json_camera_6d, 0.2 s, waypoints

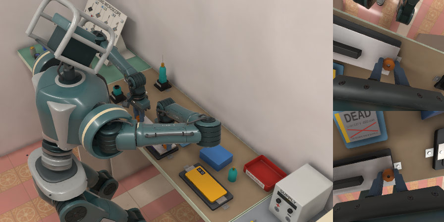R 0 144 1633, 0 77 64, 59 52 -62, 27. L -125 31 1769, 0 77 64, -68 -47 56, 27. Base. Camera 1203, 0 -77 -64
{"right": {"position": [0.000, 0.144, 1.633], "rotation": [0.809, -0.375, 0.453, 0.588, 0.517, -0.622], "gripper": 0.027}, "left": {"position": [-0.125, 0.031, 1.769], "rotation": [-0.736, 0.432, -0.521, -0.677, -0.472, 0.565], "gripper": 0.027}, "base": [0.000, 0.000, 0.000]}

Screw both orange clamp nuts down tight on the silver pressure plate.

{"right": {"position": [0.000, 0.144, 1.633], "rotation": [0.992, -0.079, 0.093, 0.122, 0.639, -0.759], "gripper": 0.000}, "left": {"position": [-0.125, 0.031, 1.769], "rotation": [-0.972, 0.143, -0.187, -0.235, -0.624, 0.745], "gripper": 0.000}, "base": [0.000, 0.000, 0.000]}
